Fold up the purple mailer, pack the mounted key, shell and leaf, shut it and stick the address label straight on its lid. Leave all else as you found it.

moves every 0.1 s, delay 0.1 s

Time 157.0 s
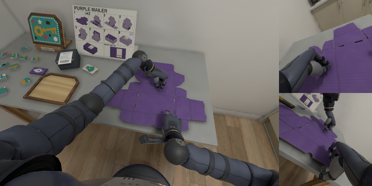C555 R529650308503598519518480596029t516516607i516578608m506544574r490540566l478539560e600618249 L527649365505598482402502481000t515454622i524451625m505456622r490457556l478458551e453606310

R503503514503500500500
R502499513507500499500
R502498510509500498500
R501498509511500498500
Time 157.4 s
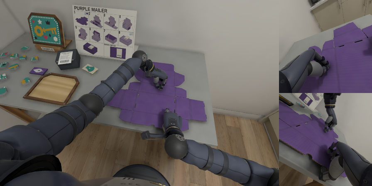C555 R530651312504597524517476596029t516516607i516578608m506544574r490540566l478539560e600618250 L527649365505598482402502481000t515454622i524451625m505456622r490457556l478458551e453606309

R502496509511500498500
R501482507511500498500
R501468505510500498500e502497506
R501462508507500499500e502494512
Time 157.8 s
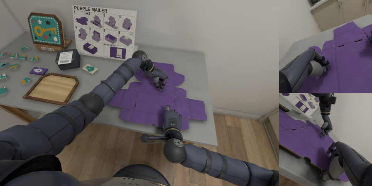C555 R531647316507592539516460590029t516516607i516578608m506544574r490540566l478539560e601618249 L527649365505598482402502481000t515454622i524451625m505456622r490457556l478458551e453606309

R503462513e500493516
R503463518e498492520
R503464521e498491523
R504466524
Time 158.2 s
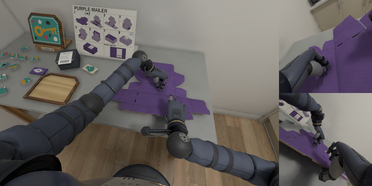C555 R532630321508589545516454587030t516516607i516578608m506544574r490540566l478539560e601615256 L527649365505598482402502481000t515454622i524451625m505456622r490457556l478458551e453606310

R505470524
R503483516t499500500
R501497505
R499514491
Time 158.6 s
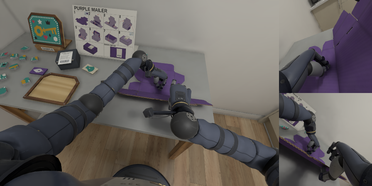C555 R533618329508589545516454588030t516516607i516578608m506544574r490540566l478539560e600611263 L527649364505598482402502481000t515454622i524451625m505456622r490457556l478458551e453606309

R497527481t500501499
R496534479e503509479
R497534482e503507481
R498522490
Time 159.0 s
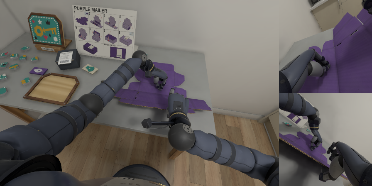C555 R532627322508589545516454588029t516516607i516578608m506544574r490540566l478539560e600615257 L527649365505598482402502481000t515454622i524451625m505456622r490457556l478458551e453606310

R499508498
hold
hold
L497493498500500502500
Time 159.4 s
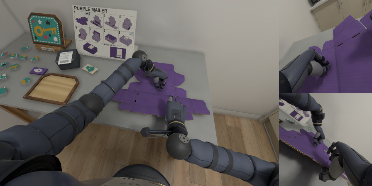C555 R531632319508589545516454587029t516517607i516578608m506544574r490540566l478539560e601616254 L527649365505598482402502481000t515454622i524451625m505456622r490457556l478458551e453606310

L497476496502501502500
R500500501 L499469491506506500500
Rt500499500 L498476483509511500500
L497486479510513500500
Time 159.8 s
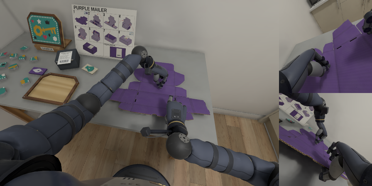C555 R531632319508589545516455588029t516517607i516578608m506544574r490540566l478539560e601616253 L526641362503599486401501485000t516453622i524451625m505456622r490457556l478458551e450606308

L497492479509513500500
L497495480509513500500
L497498479509512500500
L496507478508510501500t503478489i496513494m500506496r499499498l500499499
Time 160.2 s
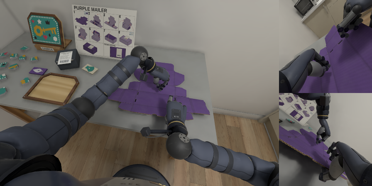C555 R531632319508589545516454588030t516516607i516578608m506544574r490540566l478539560e601616253 L525636353502600501400502505000t516453622i524451625m505456622r490457556l478458551e444609306

R500502499 L496515478506509501500t501487493i498508496m500502499l500499498
R500508500 L496519483503505500500t500495497i499504498m500498501r500499498
R501515501 L498519489t499504500i499500500m501495503r500499498l500499499
R501519501 L499518493i499500500r500500501l501501502
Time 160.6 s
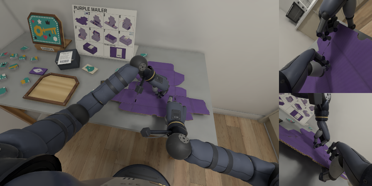C555 R531634319508589545516454588030t516516607i516578608m506544574r490540566l478539560e601616253 L523641345502599511401500517000t516453622i525450625m505455622r490456554l477457549e439614302

R501517502 L499519494t498503500r500501504l501502504
R501510502t500501500 L499520496i501499501m500496503r500502505
L498518498i501498501m499495503l501501503
Rt500503499 L498515498t498501500r500501502l501501502
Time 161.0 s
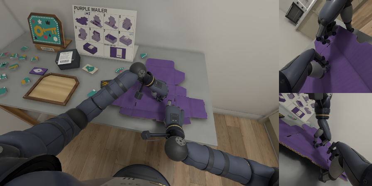C555 R532641319508589545516455588032t516514608i516578608m506544574r490540566l478539560e601617250 L524647343503599511401501517000t515457622i524452625m505455623r490457557l478459552e438616299

Rt499503498 Li501496501r500501502
Rt499504498 Li502496501l501500501
Rt499503497 L498508499m499494502r500500501
Rt499503497 Lt498502500i502496502l500500501
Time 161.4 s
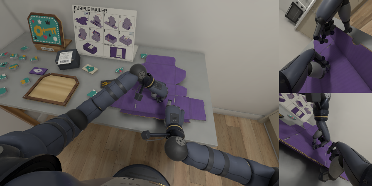C555 R532641319508589545516454587031t516515608i516578608m506544574r490540566l478539560e601617250 L524648343503599511401501517000t515457622i524452624m505455623r490459560l479460554e438617298

hold
Lm500498501
R498505492
R495515478e500504488 Lm501501500
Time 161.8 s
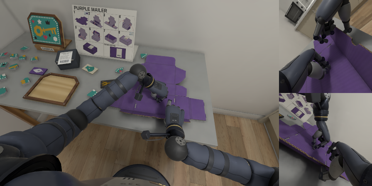C555 R532641319508589545516454587029t516517607i516578608m506544574r490540566l478539560e601617250 L524648343503599511401501517000t513460622i524453625m504449625r490459561l478460555e438617298

R497507473e503502488 Lt502487494i500501499m500507496
R503480480499500500500e506498495 Lt504475487i498507496m500513492r500500499l501500499
R509464497497500501500t499499500e509492506 Lt504473486i498509495m499514492r500499497l501499498
R514464518493499502500t500498501e510486518 L498507500500500501500t502484492i499504498m499509495
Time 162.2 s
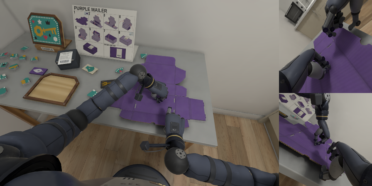C555 R531640310508589545516454587027t516519606i516578608m506544574r490540566l478539560e602617246 L524649343503599511402501517000t513455620i524454624m505450624r490459560l478460555e438617299

R516473535490499502500e511482526 L494499499502500501500t500493497i500498501m496505498r500499497l500499498
R516482544488499503500t501498501e509480528 L489486497506500500500t499502500i501494503m497501500r500499497l500499498
R515487548487498504500e507479527 L488480495512500498500t500507502i501494503m501498501
R515488548487498504500e504479527 L488486490518500497500r499500500l500499500
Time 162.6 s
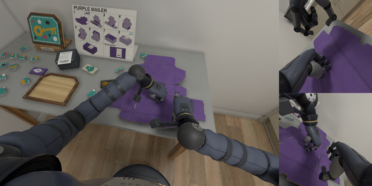C555 R539628325503595530516470594029t516516607i516578608m506544574r490540566l478539560e607608258 L521645341503598518402500518000t514454620i526450625m504450625r490457556l478459551e432617296

R515489548487499505500e501480527 L489495487521500496500r500501502l500501502
R515490549487499505500 L489499487522500496500t500497499i499502499m500503499r500501503l500501503
R516490549487499504500 L490500487522500496500t502482493i497509496m500510495
R515490548487498504500 L490500487521500496500t504470485i495514493m499515491l501500500
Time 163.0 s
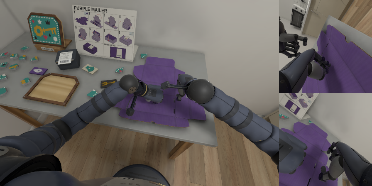C555 R545623346496599510515490598030t516516607i516578608m506544574r490540566l478539560e605599271 L516642338508587548401500517000t514458621i525452625m504450625r490458559l478459553e421622285

R515491548488498505500 L492506490516500497500t504474487i496510494m500512492r500499498l500499498
R516492549489499505500 L496515495508500499500t502485493i498503498m500508495
R515500549490499503500 L500520499t500493496i499499500m496504498r500499497l500499498
R513510548493499502500 L501519501t499503500i500496502m498500500l500499498
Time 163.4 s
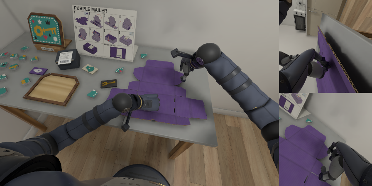C555 R551619364490599493513508599030t516516607i516578608m506544574r490540566l478539560e600593282 L513645335511576563401500517000t516452620i525455624m506451624r490457557l478458552e416624277

R511520544497500501500 L500514500t499510502i501495502m502496502r499499498
R509529540 Lt499508502r500500501l501501501
R506528530502500499500 L498511501t499507502r500501502l501502503
R503517514 Li504492503r500502503
